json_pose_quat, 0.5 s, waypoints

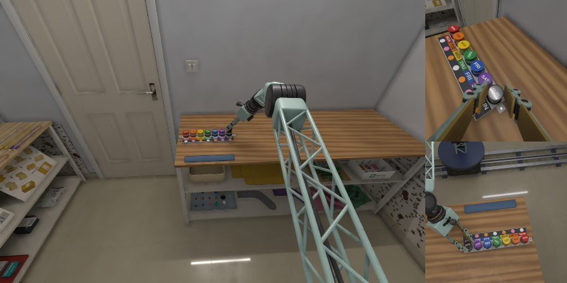R 1218 3 86, 37 44 -82, 77 -64 0, 42. Camera 66 205 870, 78 -5 -62, -6 -100 0
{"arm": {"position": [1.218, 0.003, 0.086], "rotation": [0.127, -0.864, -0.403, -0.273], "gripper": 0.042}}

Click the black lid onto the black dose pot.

{"arm": {"position": [1.213, -0.001, 0.078], "rotation": [0.157, -0.842, -0.392, -0.335], "gripper": 0.032}}
